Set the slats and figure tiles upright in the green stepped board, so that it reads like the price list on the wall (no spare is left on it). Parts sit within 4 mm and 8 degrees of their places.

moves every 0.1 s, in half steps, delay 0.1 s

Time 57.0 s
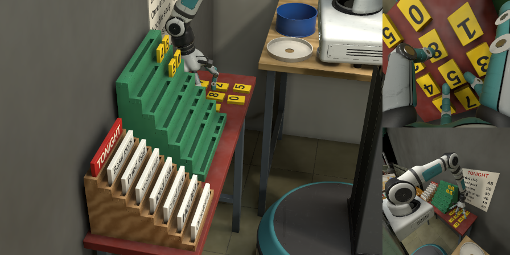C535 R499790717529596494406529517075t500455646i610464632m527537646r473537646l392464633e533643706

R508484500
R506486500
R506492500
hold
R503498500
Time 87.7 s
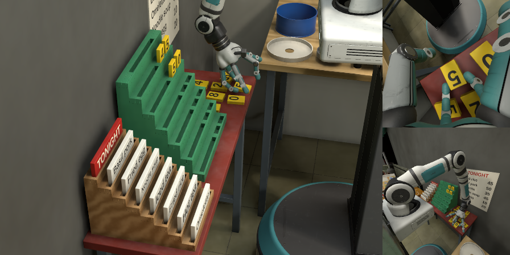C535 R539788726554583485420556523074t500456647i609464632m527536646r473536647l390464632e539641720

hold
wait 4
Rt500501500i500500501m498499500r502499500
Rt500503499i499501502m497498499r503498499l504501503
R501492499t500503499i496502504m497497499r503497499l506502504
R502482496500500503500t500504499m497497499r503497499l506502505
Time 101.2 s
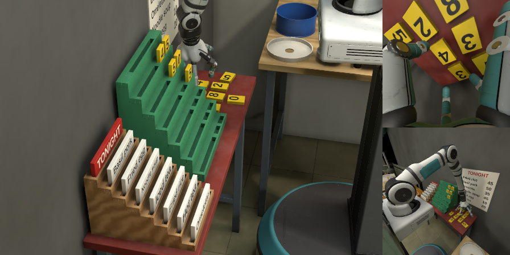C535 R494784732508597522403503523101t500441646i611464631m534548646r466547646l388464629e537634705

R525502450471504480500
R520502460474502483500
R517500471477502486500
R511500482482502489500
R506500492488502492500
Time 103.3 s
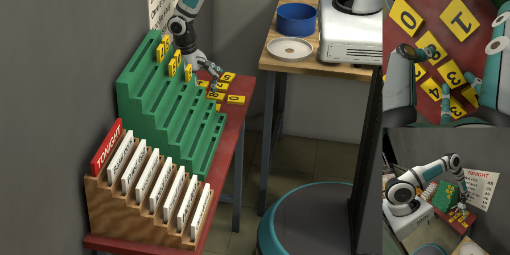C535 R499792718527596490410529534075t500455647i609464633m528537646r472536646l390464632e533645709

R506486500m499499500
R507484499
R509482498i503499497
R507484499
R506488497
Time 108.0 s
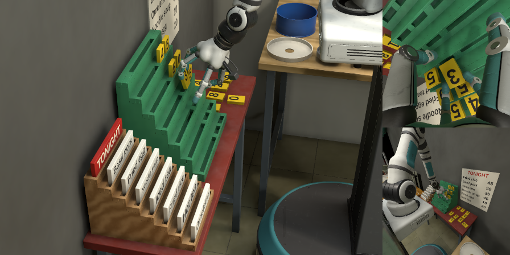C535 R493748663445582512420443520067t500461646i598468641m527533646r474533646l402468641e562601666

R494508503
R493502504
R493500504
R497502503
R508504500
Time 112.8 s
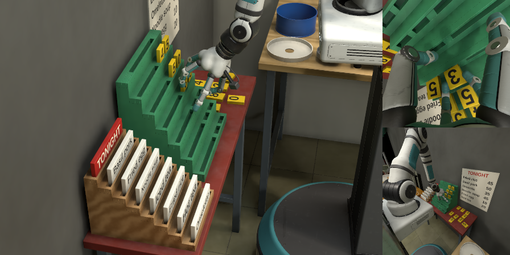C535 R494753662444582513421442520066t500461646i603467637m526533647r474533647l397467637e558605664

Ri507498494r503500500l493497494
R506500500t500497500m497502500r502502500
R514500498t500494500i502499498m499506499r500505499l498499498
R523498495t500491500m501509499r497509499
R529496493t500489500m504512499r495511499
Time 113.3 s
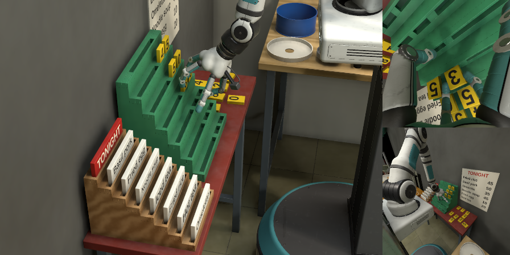C535 R495754662444582513421442520072t500457646i612464630m527535647r474536647l387463629e559605664

R531494493t500489500m507513499r492513499
R534494496499498499500t500490500m507508500r493509500
R534496505496498496500t500494500m505503500r496503500
R534506531493496490500m502499501
R534516558492494483500
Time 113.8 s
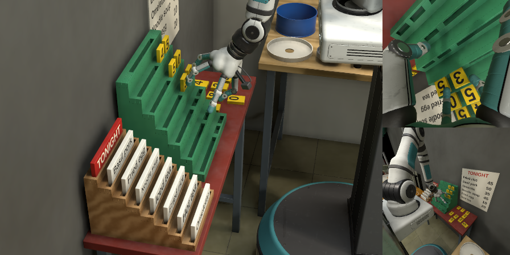C535 R504753661445583511420444520103t500442647i613463629m534549646r465549646l388463629e562602663

R533524578493496477500m500499500
R534528588494500476500
R529528592496502471500
R524526592497502470500
R515526591496504469500
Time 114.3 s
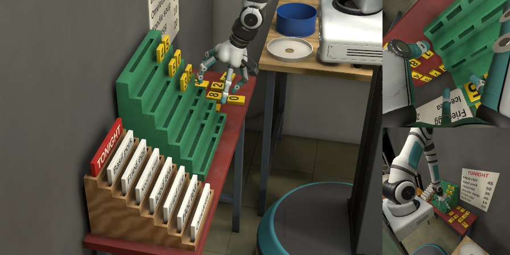C535 R512760680463593505410463521102t500441647i613463629m534548646r465548646l388463629e559602679

R504528591495504467500
R493532593490504468500
R485538597486504470500
R479542600486502470500
R472542598490500471500
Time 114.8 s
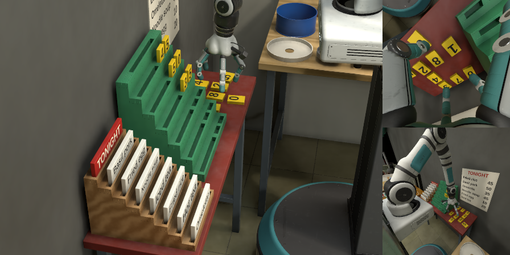C535 R512770707494600496403496525102t500441647i613463629m534548646r465548646l388463629e550614703

R473544595494500470500
R473544589497500470500
R476542575501498472500
R482536554503498476500
R489526532504500483500
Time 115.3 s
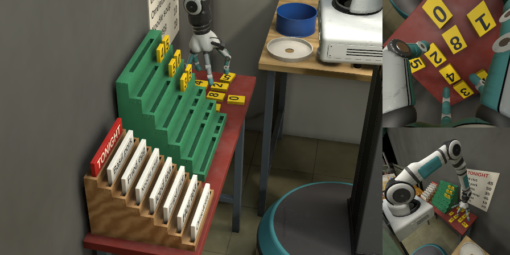C535 R506780729519598491405521524102t500441647i613463629m534548646r465548646l388463629e541631714

R492516515502500490500
R497506506502498496500
hold
hold
hold
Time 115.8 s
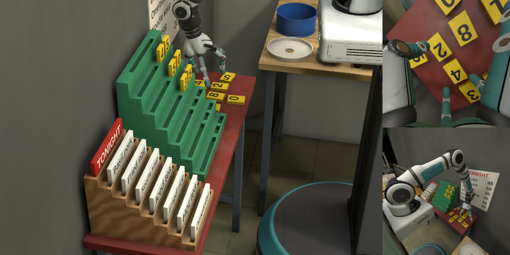C535 R504785734529596492408529524102t500441647i613463629m534548646r465548646l388463629e538639716

hold
R500498497
hold
hold
hold
R500510500t500502500m499498500r501498500
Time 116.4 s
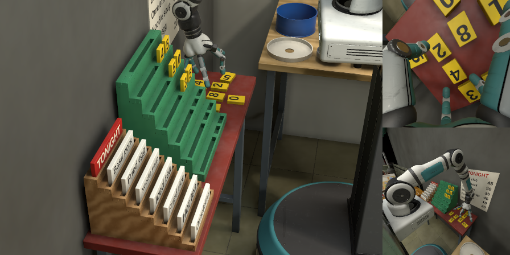C535 R504785733528596493407529524102t500441647i613463629m534548646r465548646l388463629e538639716

R496520501500502500500t500506500m497495500r503495500
R496524501t500509500m495493500r505492500
R497524503t500511500m494491500r507491500
R499520501t500511500m493490500r507490500
R499514501t500503500m496494500r504494500
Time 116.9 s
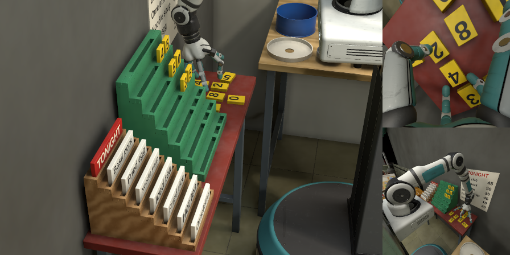C535 R503790734529596492408530525086t500450647i613463629m530542646r469542646l388463629e536644716

R500508500t500501500i499501501m499499500r501499500l501501501
R500504500t500501500i498501502m500501500r500501500l502501502
Rt500501500l502501502
Ri498501502l502501502
hold
Ri499500501
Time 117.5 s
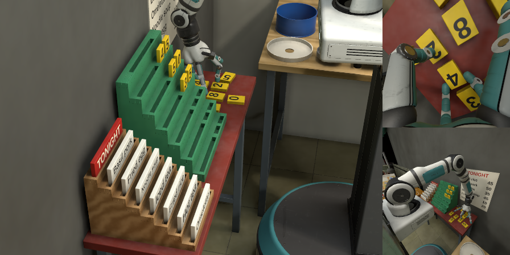C535 R503792734528596492408529525074t500455647i610464631m527536646r472536646l390464631e536646717

R503496500i499500501l501500501
R504490499
R506484500
R507482499t500501500m499499500r501499500
R510482499m499499500
R511482498
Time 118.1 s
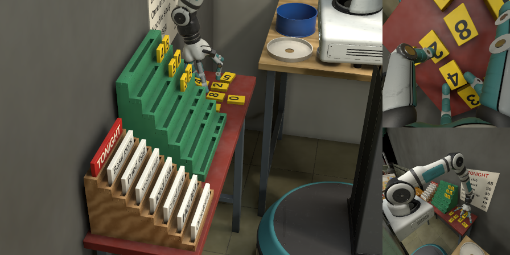C535 R503790734528596492408529525076t500455647i610464632m527537647r472537646l391464632e537644716

R509486498
R506492497
R503496500
Rr501500500
hold
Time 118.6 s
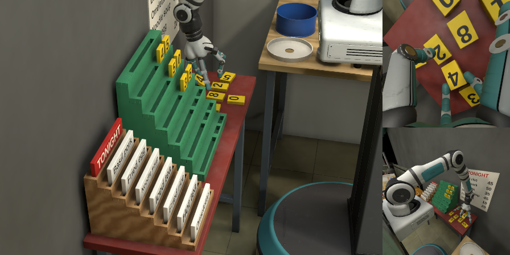C535 R505787733528596492408529525074t500456647i609465632m527536647r473537646l391464632e538641716

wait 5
Rt500502500m498499500r502499500
R503496500t500504499i497501503m497498499r502497500l504501503
R503492500i495502504m497497499l505502504
R503486497499500501500t500504499m497496499r503496499l506502505
R508470485497502508500r504497499l506502505
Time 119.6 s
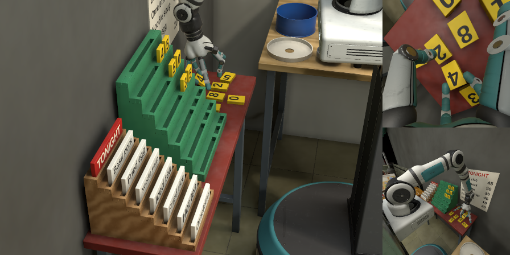C535 R505786733528596492408529525070t500459646i608465634m526535646r473535646l393465634e538640716

R513456469494502517500t500502500i496501503m497497500l506502504
R520448447490504522500i495501503l503501502
R525446429489504524500t500501500i495501503
R524448419489504524500l502501501
R524450416490504522500t500497501i512496491m497501500r503500501l488496491
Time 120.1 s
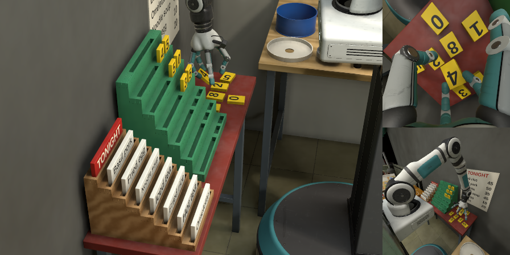C535 R508776722513598486405517526066t500462646i600467639m526532646r474533646l400467639e545624712

R523450415493504522500i512496491
R523450415498504521500i511497491m496501500r504499501l489496491
R518452413501502518500r505499500
R511454411503502516500m496500500l497499497
R503460411509500516500m495500500r506499499
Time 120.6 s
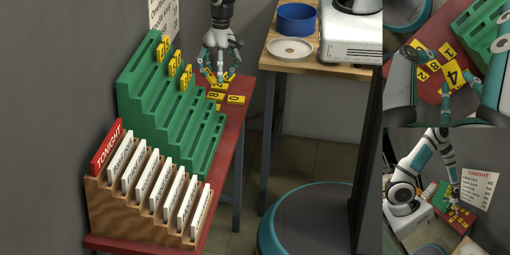C535 R513763699493598483404498529068t500459647i611464630m526534647r473534648l390464632e555607699

R496466412513500518500l497499497
R487474412517500522500m494499499
R480482413519500524500r506498498
R476490417519500526500m493498499r507498498
R473496422517500528500m493498499
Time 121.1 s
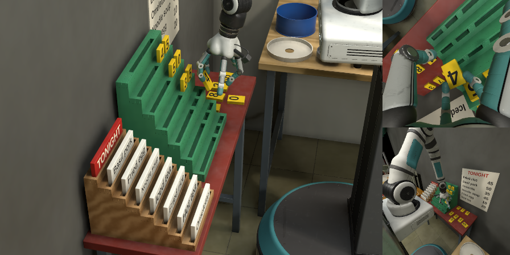C535 R510755675475597497407477527068t500459647i612464629m526534647r474533647l389464631e562599680

R476502435514500525500
R481508452513502520500m492498498r507499498
R489510473509502516500
R495508488507502510500m491498498r508499499
R497504497
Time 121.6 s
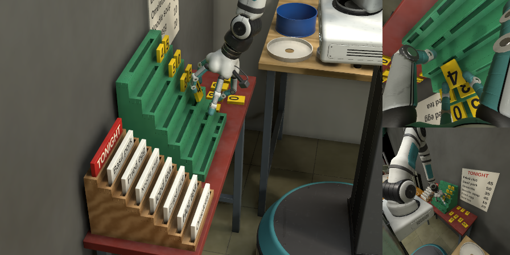C535 R504757660456589510414455524067t500459647i612464629m526533647r474533646l389464631e560603664

R500500500m491498498r509499499
hold
Rm490498498
Rr510498498
hold
Rm490498498r511498498
R503498503
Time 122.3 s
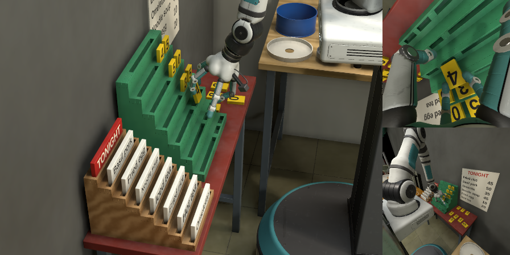C535 R503757660455588512415453523067t500459647i612464629m525533647r474533647l389464631e560604663

Rm489498498
Rr511498498
Rr512498498
Rm488498498
R498500504501498501500
R495508507503494503500r513498497
R493512507503492503500
R494512505m487498497
R493508504
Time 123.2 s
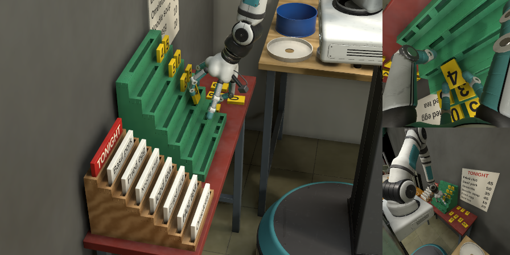C535 R502759660453588512415452519067t500459647i612464629m526533647r475533647l389464631e558606663

R493502504r513499497
R493500504m486498497r514499497
R497502503
R506506500
R517506498
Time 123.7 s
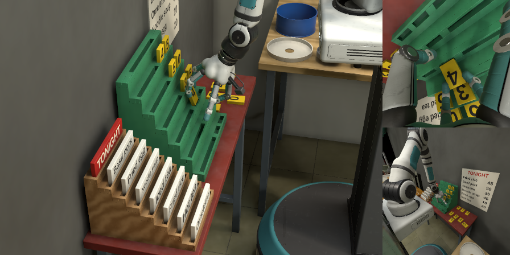C535 R500761661453588512415452519067t500459647i612464629m525533647r475533646l389464631e556608663

R521508497m485498497r515499497
R517512498
R511512501
R507508502
R504504502m484497496r515498497
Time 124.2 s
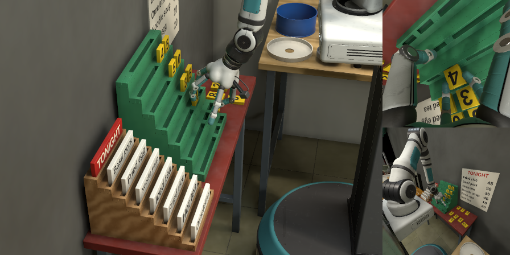C535 R503764660453587512415451519067t500459647i612464629m525533647r475533647l389464631e554610661

Rr516498497
hold
Rm484497496
hold
R508500500t500496500m486500496r514501497
R517500498t500493500m488503496r512504497
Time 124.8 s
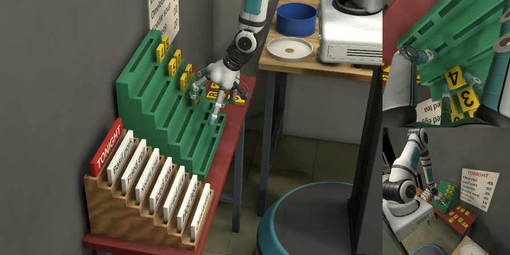C535 R503764660453587512415451519068t500459647i612464629m525534647r475534647l389464631e554610661

R526500496t500490500m491506497r509508498
R531496493t500489500m494509498r506510498
R536494495t500489500m497510498r503511498
R536492498499496499500t500492500m509508501r491507500
R529494509500488497500m513504502r488504501
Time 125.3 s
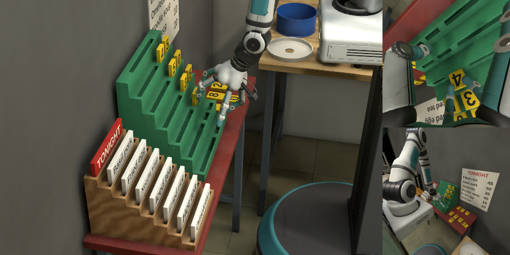C535 R510764659453587512415451519086t500446647i612464629m520544645r481546645l389464631e556609659

R521498527500478494500m511501502r489500501
R519502545500472492500m507499501r493499501
R518504559500470492500
R519506566502472490500
R519508569502472490500
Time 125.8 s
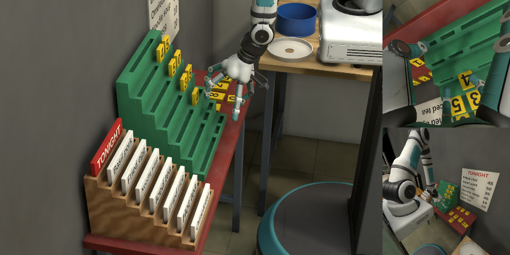C535 R516764666457590503410457501101t500442647i612464629m534547647r466548646l389464630e555607668

R520512576503470489500
R518516586506468486500
R514516581508472485500
R511514566509478486500
R507510553509484489500
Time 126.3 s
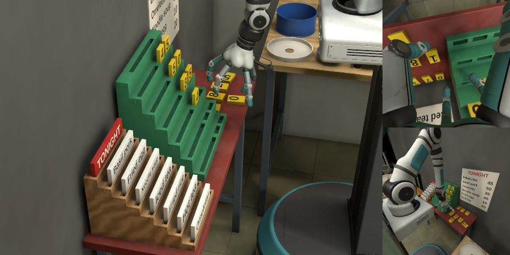C535 R521768687468595496409468474101t500442647i612464629m534547647r466548647l389464630e552608689

R506510548509486489500
R502508550508486488500
R502508550509486486500
R500506551511486485500
R500506551511486482500
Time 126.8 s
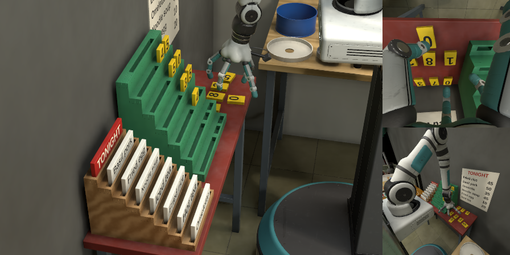C535 R522771701479598499411481459101t500442647i612464629m534547647r466548647l389464630e552610697

R497506551511486482500
R497504551508484482500
R497502551506484483500
R497502551506484483500
R499506550508484482500
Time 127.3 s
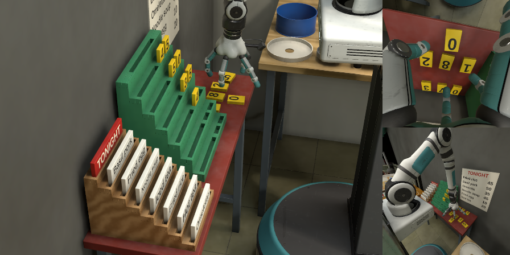C535 R522774714495600505416499445101t500442647i612464629m534547647r466548647l389464630e551613703

R500508548506484483500
R502508550506484486500
R505508550508484488500
R505508547506482489500
R505508547508482490500
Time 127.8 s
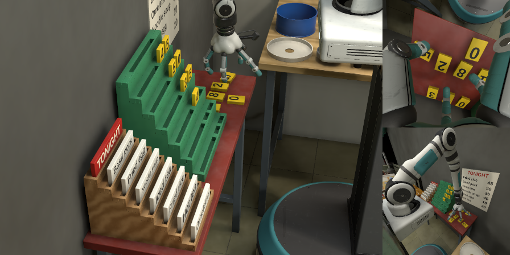C535 R523776728508599511427514433101t500442647i612464629m534547647r466548647l389464630e548617709

R506510548508482490500
R508512547508482490500
R506510543509484492500
R507510537510484493500
R508510533509482495500
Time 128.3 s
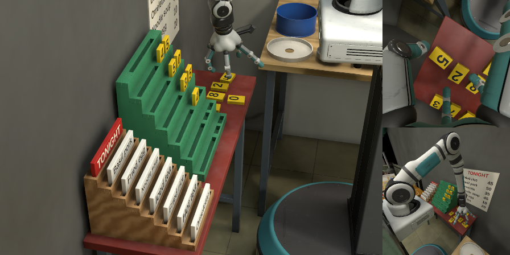C535 R524779740514597519440524423101t500442647i612464629m534547647r466548647l389464630e547622714

R507510531509482495500
R507510531510482493500
R506512527510480493500
R505512520509480495500
R505508512507486496500
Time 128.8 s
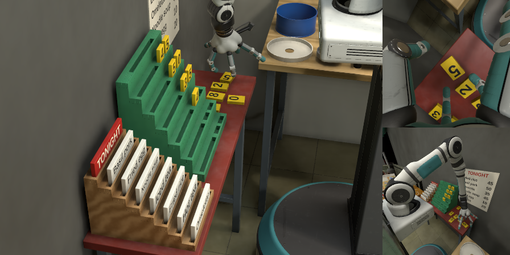C535 R526782749516594530456534417101t500442647i612464629m534547647r466548647l389464630e545627716

R503504506504492499500
hold
hold
R501498499
hold
hold
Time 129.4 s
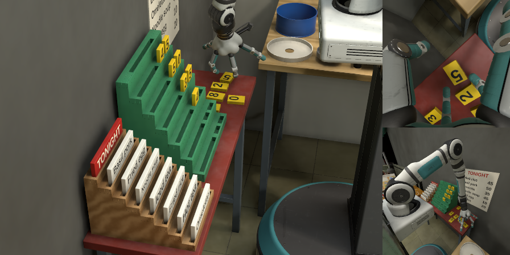C535 R526784751515593534463537415101t500442647i612464629m534547647r466548647l389464630e544628717

hold
hold
R503498500
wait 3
R500510497t500504500m498497500r502497500
R497520494501498501500t500507500m496494500r504494500
R497526494t500510500m494492500r505491500
R497524494t500511500m493491500r506490500
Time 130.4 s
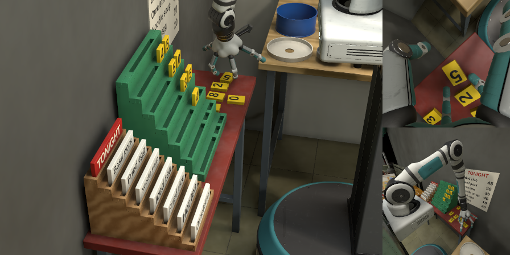C535 R526786750515593534463538415096t500445647i612464629m533545647r467546647l389464630e543630716

R499520496t500511500m493490500r507490500
R500514497t500501500i500500501m499499500r501499500l499500499
R501510499t500502500i499500502m499499500r501499500l500500499
Ri498500502m499500500r501500500l500501500
Ri497501502l499500499
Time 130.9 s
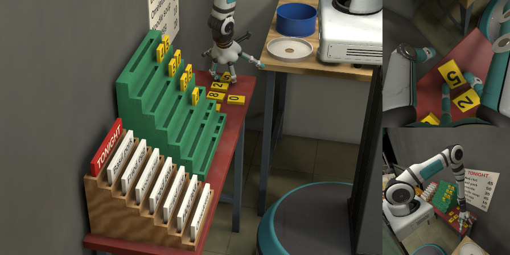C535 R525791749514593535464538415075t500455647i613464629m527536647r472537647l389464631e540635717

Ri499500501l498499498
hold
hold
R501496501
R503492503
